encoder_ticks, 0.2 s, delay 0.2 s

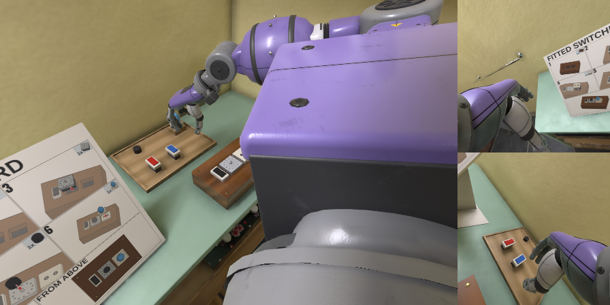R joints 106 110 -94 110 85 -35 0, 379 -522 120, 3 -6 -100, 100 1 3, 40, tips 16 19 124, 24 74 125, 6 74 125, -10 40 67. L joints 87 55 -33 141 63 -110 62, 420 193 266, 0 0 -100, -100 0 0, 96, tips 15 12 123, 21 -106 124, 4 -106 125, -13 -107 122. Torso joints 398. Base. Head -73 44. Camera 121 -79 502, 22 -69 -69, -95 -30 0
3258,3300,976,3295,3017,1649,2049,40,16,19,124,24,74,125,6,74,125,-10,40,67,3040,2674,1673,3650,2768,794,2758,96,15,12,123,21,-106,124,4,-106,125,-13,-107,122,398,0,0,2048,1220,2544

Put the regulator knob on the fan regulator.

3283,3104,995,3103,3188,1604,1760,40,16,19,125,24,74,125,6,74,126,-10,39,66,3040,2674,1674,3650,2769,794,2758,96,15,12,123,21,-106,124,4,-106,125,-13,-107,122,398,0,0,2048,1222,2544
